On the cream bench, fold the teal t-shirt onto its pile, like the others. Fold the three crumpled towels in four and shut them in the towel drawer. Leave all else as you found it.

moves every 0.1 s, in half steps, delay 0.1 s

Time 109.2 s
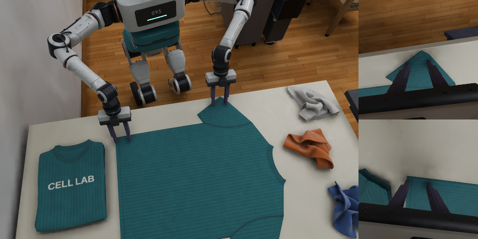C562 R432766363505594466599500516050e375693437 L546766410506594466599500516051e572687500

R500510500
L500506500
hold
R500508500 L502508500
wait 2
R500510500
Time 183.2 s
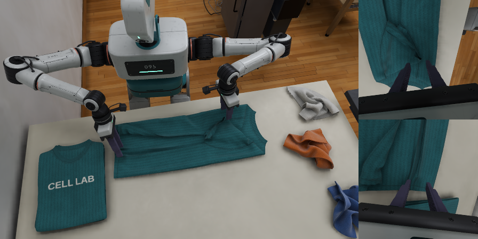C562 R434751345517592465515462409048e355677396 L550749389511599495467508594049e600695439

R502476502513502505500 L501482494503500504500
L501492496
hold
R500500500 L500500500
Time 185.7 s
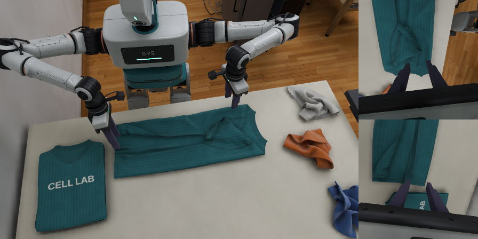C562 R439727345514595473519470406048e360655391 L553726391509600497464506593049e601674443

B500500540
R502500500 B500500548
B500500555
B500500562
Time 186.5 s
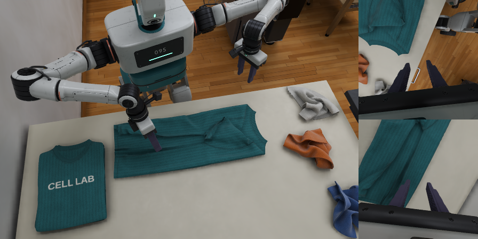C562 R482727343523595480551470419048e391655358 L572726427509600500433506574049e598675493

B500500579
B500500579
B500500577
B500500575
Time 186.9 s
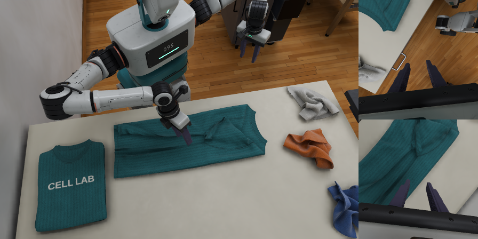C562 R509727351527595486569470434048e418655343 L576726454509600502417506555049e586675524

B500500571
B500500566
B500500561
B500500554
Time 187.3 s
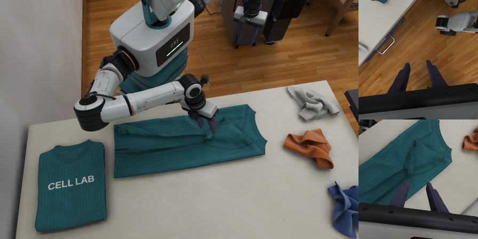C562 R531727362530595492581470450048e443655336 L575726477508600504407506537049e570675548

B500500547
L500500498 B500500538
B500500529
B500500520
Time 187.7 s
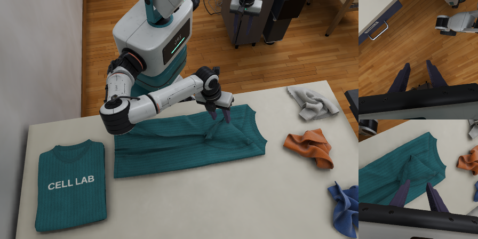C562 R542727371530595495587470460048e458655335 L572726491508600505403506525049e558675560

R500500498 B500500511
R498500498 L502500498
hold
hold
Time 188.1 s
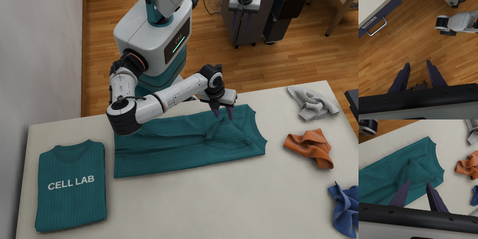C562 R544727373531595496587470462048e460655334 L572726492507600505403506524049e556674561

hold
R504500497500506500500 L501500494500498500500
R507500493502516500500 L501500485498496500500
R510500488502524500500 L502500477498494500500
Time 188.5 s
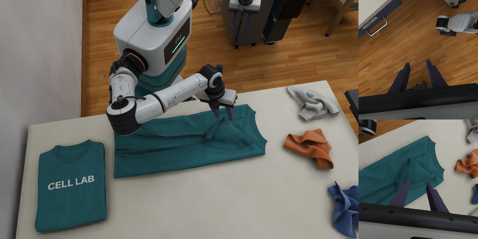C562 R544727372531595495585470456048e461655335 L572726491507600505403506522049e557673560

R514500487502528500500 L502500471498492500500
R516502487502532502500 L503502467498492500500
R517504484502534502500 L503502465496490503500
R517502484504536499500 L503502465496490503500
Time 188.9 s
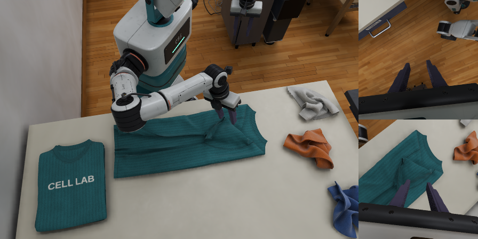C562 R548728369528595490572472437048e465653337 L572726484506600504401505515049e561669555

R517502484504536499500 L505504462496490501500
R517502484502536500500e522486516 L505504462498490500500
R517504484502536500500e522486518 L505504462498490500500
R517502484502536500500 L502504461496490501500
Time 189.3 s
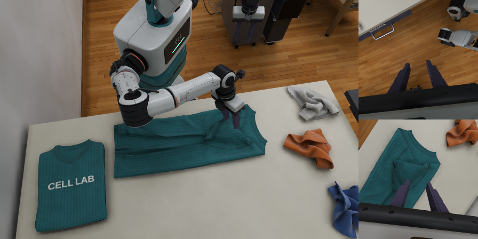C562 R551728365524596485552474419048e470651340 L573727475505600503400505508049e564664548

R518504486502536500500 L502506461496492501500
R518506486502536500500 L504506460496492501500e511482471
R518504486504536499500 L505506462496490501500
R518504486504534499500 L504506460496490501500
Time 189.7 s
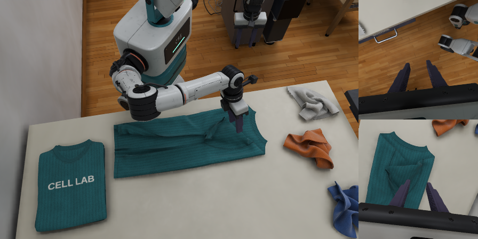C562 R555729362519596481527476407048e476650343 L574728467504600501400504500049e567661541

R518506486502534500500 L504506460496490501500
R518508488502536500500 L504506460496490501500
R518506488502536500500 L504508460496490501500
R520506488504536499500 L504508458498490500500
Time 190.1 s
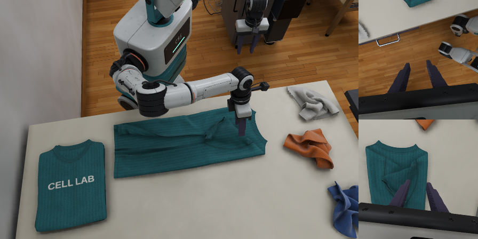C562 R559730359514597478500478403048e482650346 L575730458503600499400503492049e570659533

R520508488504536499500 L504508458498490500500
R520508488502536500500 L504510458496490501500
R518508490502534500500e529502521 L504510458496492501500e505492466
R518508490502534500500 L504510458496492501500
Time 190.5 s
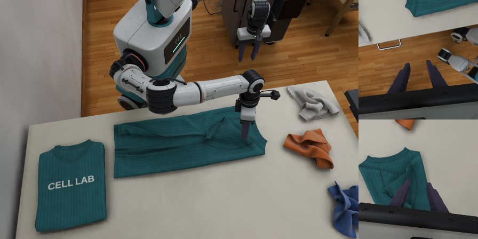C562 R564732356507597478470480406048e488652350 L576732447502600497401502484049e572657525

R520506488502536500500 L504508458496490501500
R520508488504536499500 L504510458496490501500
R520510490504536499500 L505510456496490501500
R520510490502536498500 L505510456498490500500
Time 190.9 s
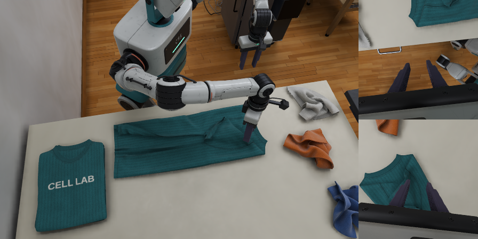C562 R568734354501598479448483416048e495655354 L577734439502600496403501477049e573657516

R521510492499534496500 L503512456498492500500
R522512489498534492500 L504514458498494500500
R524516489498534492500e519524504 L506516458498494498500
R524520489498534492500e521528504 L505522456498494498500
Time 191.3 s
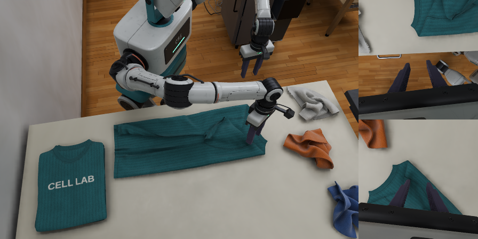C562 R574737352499598479425485436048e500659356 L578738428502600495404500471049e575657507

R525524491498536490500 L505524454498494498500
R525526491496536491500 L505526454498492498500
R525526491496534491500 L505526454498492498500
R527530491498534490500 L505530454498494500500
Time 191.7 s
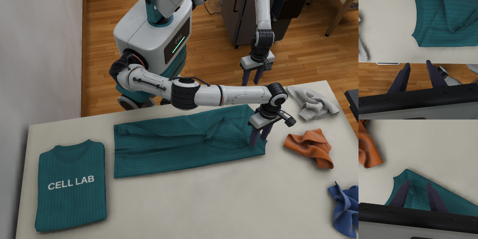C562 R578742350500597477411489456048e505664359 L579743419503600494406501467049e575660497

R527532491498534490500e522538508 L505532454498494500500
R527534491498534492500e523542512 L507534454498494498500
R525534491498534492500e524536520 L507532452498494498500
R525532491496532493500e521534524 L505530454498494498500
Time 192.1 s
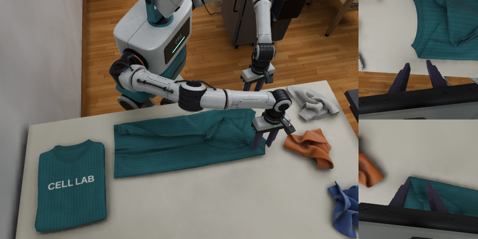C562 R584750348500597476402495482048e510672362 L580750409503600493407500462049e575665486

R523528493496530493500 L504530460498494498500
R518522496498524492500 L504524469
R514516497499516494500 L502516477498496500500
R507510496 L500508488
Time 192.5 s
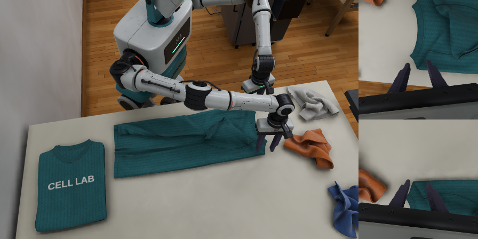C562 R588755346500597475400500500048e514679367 L580756402503600493409500459049e574669479

R502504500500502500500 L501502496
hold
hold
R500504502 L499504504
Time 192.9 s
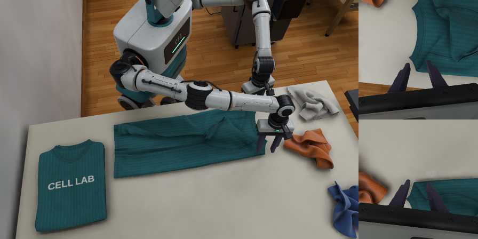C562 R588755346499597475400500501048e514679367 L581756401503600492409500459049e574669479

R501508504 L498508509
R502514508 L497514513
R500518510 L495518515
R500520508 L495520513e502496508
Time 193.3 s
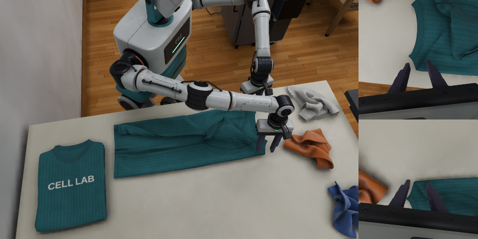C562 R589758348499597475400500501048e515680368 L580759404503600492409500459049e575669481

R499520504 L496520511e501498504
R501522504 L497522507
R501522504 L499522504
R500518502e499514496 L500518502
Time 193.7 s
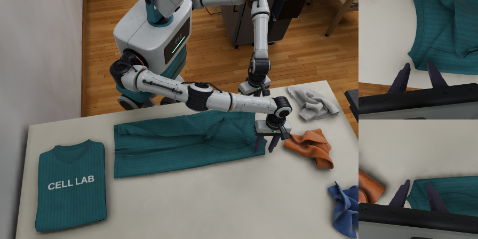C562 R589763349499597475400500501048e515683368 L579763405503600492409500459049e575670481

R500514500e497514495 L500514500
Re497508496 L500508500
R500502500
hold
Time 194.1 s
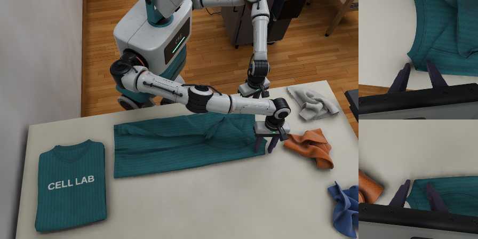C562 R589765349499597475400500501048e515685367 L579765405503600492409500459049e576671481

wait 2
R500502500 L500502500
R500504498 L500504500
R500506498 L500504500
R500508498 L500504500
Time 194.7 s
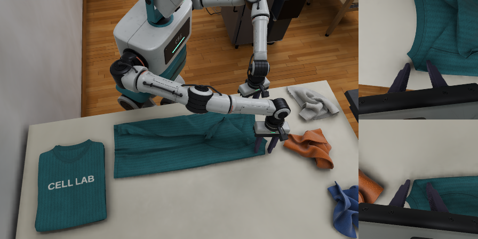C562 R588765349499597475400500501048e515685367 L579766405503600492409500459049e576671481

R502508498 L500506500
hold
hold
R500508500500500500495 L502504500500500498495
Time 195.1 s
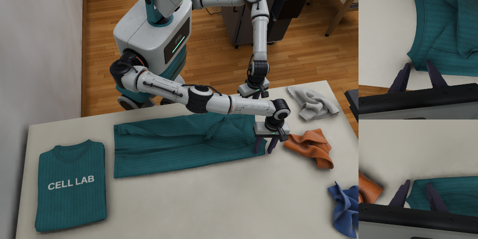C562 R588766349499597475400500501048e515686367 L579766405503600492409500459049e576672481

R498508498 L500506498
R498508498500500498490 L498506498500500500490
R496508499 L498506498
R494508499500500500486 L495506497502500500486
